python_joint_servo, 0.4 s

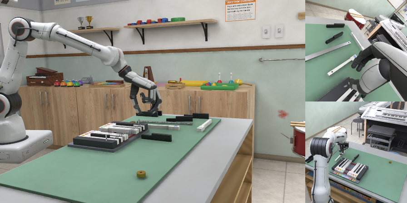R joints -6 15 99 3 33 -25, 706 114 112, 2 0 -100, 97 26 2, 36, tips 21 38 176, 34 95 178, 9 95 178, -15 57 94, -30 55 85. Torso joints 385. Base. Camera 999 -1211 387, -19 97 -17, 98 18 -4
arm.servo_j([-0.113, 0.267, 1.732, 0.044, 0.568, -0.430])
arm.gripper.move(0.036)
arm.move_thumb(0.021, 0.038, 0.176)
arm.move_index(0.034, 0.095, 0.178)
arm.move_middle(0.009, 0.095, 0.178)
arm.move_ring(-0.015, 0.057, 0.094)
arm.move_little(-0.030, 0.055, 0.085)
torso.move(0.385)
base.move(0.000, 0.000, 0.000)

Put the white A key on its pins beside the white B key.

arm.servo_j([-0.051, 0.415, 1.531, 0.358, 0.828, -1.176])
arm.move_thumb(0.022, 0.038, 0.176)
arm.move_ring(-0.015, 0.058, 0.093)
